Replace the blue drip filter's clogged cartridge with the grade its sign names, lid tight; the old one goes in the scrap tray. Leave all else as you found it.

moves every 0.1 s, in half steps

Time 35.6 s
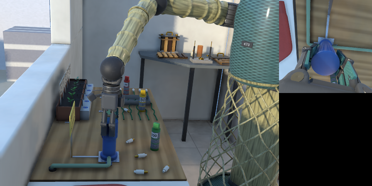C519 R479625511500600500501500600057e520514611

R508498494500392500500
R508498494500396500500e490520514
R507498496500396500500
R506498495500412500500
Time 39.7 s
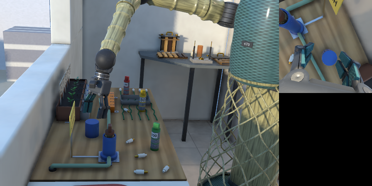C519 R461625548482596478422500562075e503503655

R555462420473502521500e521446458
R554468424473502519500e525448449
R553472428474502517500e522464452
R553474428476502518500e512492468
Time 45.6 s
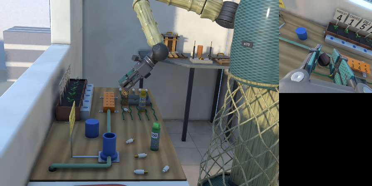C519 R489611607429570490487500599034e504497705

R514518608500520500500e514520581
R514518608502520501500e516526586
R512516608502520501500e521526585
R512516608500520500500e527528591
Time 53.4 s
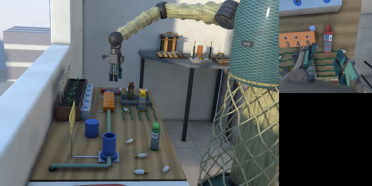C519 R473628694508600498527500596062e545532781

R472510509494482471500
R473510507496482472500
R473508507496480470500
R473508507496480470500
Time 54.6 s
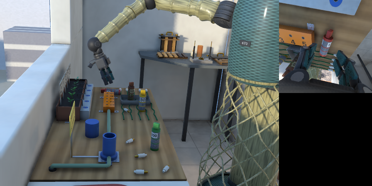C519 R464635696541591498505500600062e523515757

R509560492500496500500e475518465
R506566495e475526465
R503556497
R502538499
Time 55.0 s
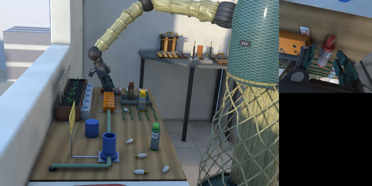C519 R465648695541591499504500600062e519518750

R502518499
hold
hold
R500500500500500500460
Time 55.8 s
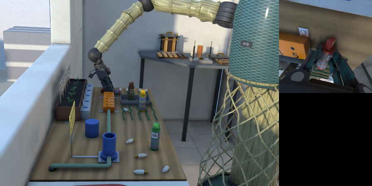C519 R465649695541591499504500600034e518519749

hold
hold
hold
hold
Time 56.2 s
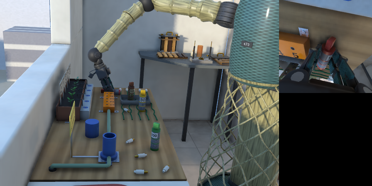C519 R465649695541591498504500600034e517519749

hold
R501502502
hold
hold
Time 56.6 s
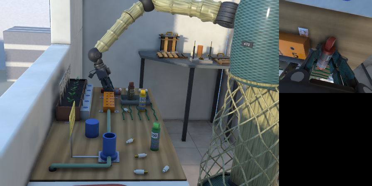C519 R465649695541591498504500600034e518519749

hold
R502472501
R502440499501500502500
R503414490500500513500e542490562
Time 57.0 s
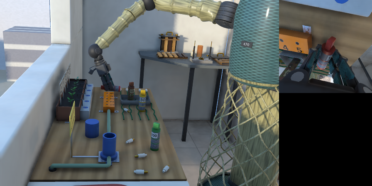C519 R465641696539592499504500600034e520517753

R506406481500498523500e555500577
R509410457499498531500e551502567
R511422426501498532500e529498536
R514444402503498532500
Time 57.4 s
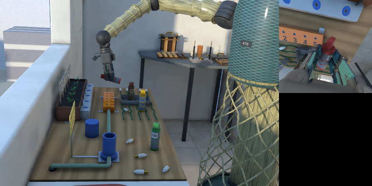C519 R466624685517598499502500600034e530517766

R520468389501498534500
R522482383501498534500
R524492384499498533500
R524496382499498533500e462472439
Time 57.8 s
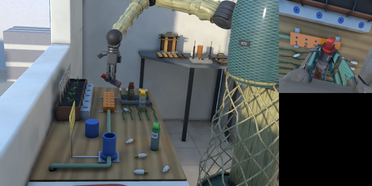C519 R469621662493600500501500600034e524509757

R524500384498498535500e462476437
R523500386498498535500e459476425
R524502390499498533500e459480419
R525504393499498533500e458488408
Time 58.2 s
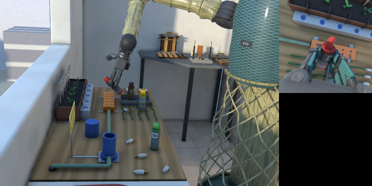C519 R474620637467594501500499600034e514502738

R524506397499498533500e459490398
R523506402499498533500e460494388
R524506405499500533500e462500380
R531502401499498533500e467506371
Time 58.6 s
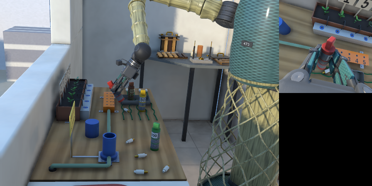C519 R480621615445583500499500600034e505500714

R540498393499498533500e473510359
R542498392499498533500e480512356
R540498393500498535500e487520352
R536502398500498535500e495526346
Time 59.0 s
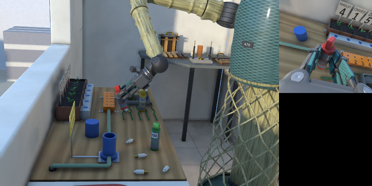C519 R488620592426567499498500600034e501503683

R536508400499498533500e507532343
R540522401499498533500e515548344
R538538407499498533500e520562354
R527550431498498529500e530552363
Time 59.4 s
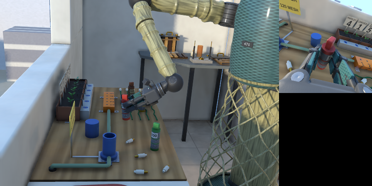C519 R496626571412547497497500600034e503512650

R514560467498498520500e535524381
R505544491501500511500e527508423
R501514496e511496470
Re501498498
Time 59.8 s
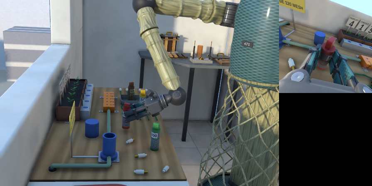C519 R497634568409541497496500600034e508516633

hold
hold
R500510500
R500522500e508506479
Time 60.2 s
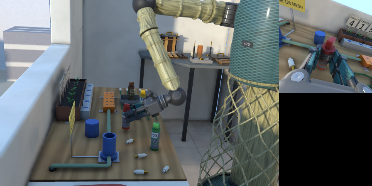C519 R497635568409541497497500600034e508516632

R500526500e513502469
R500522500500500500530e513496470
R502514501e511500478
hold
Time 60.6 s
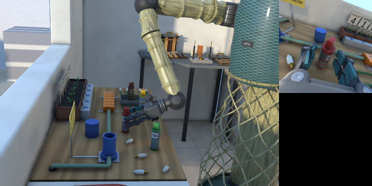C519 R497639568409540497496500600064e511516626

hold
hold
hold
hold
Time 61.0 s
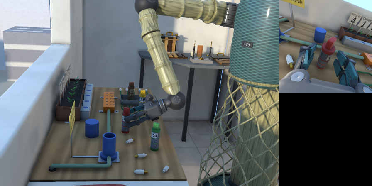C519 R497639568409541497496500600064e511516626

hold
hold
R494486500500500487500
R487472500501500475500
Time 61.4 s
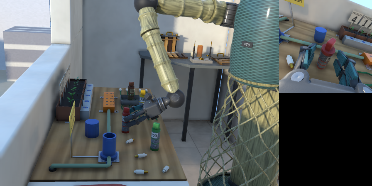C519 R495637568411546497497500600064e510515628

R485464500501500469500
R487468500501500469500e484448562
R488470499502500471500e483460564
R490474499501500475500e489466553
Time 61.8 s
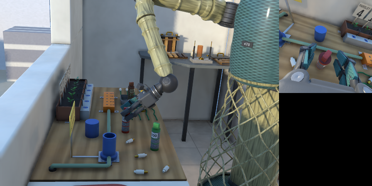C519 R493631568423564498497499600064e507504641

R492484500500500485500
R498494499
hold
R501500498500500500460
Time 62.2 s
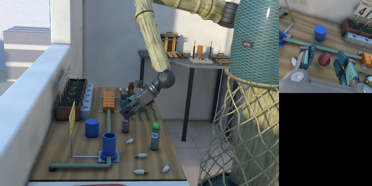C519 R492630568426567498496500600064e506501645

R500500500500500500460
R502500501500500500460
R502500501500500500472
R500500500
hold
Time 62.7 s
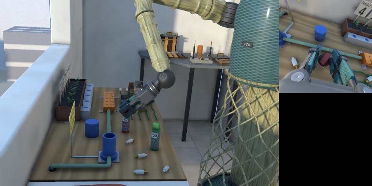C519 R492630568426567498497500600034e506501645

hold
hold
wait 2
R500468500500498500500
R500436494e504454520
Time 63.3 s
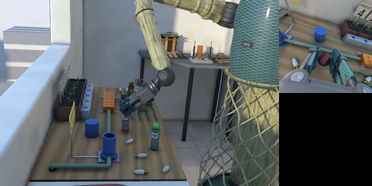C519 R492625568426567497496500600034e507499645

R493424467500496500500e507454511
R485430437500496500500e515462486
R480442413500494500500e518474466
R477452401499494502500e519484456
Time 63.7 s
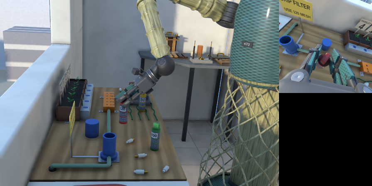C519 R488611554426568495492500600034e509490644

R477462401499494502500e522490446
R478464400500494500500e523496444
R476466397500494500500e520506447
R476470397498494501500e520510446
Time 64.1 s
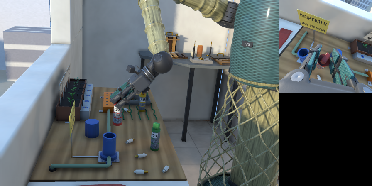C519 R483604532427568492489499599034e514490632

R474474396498494501500e523512444
R476476399499494502500e523520442
R481492417499494502500
R487506440
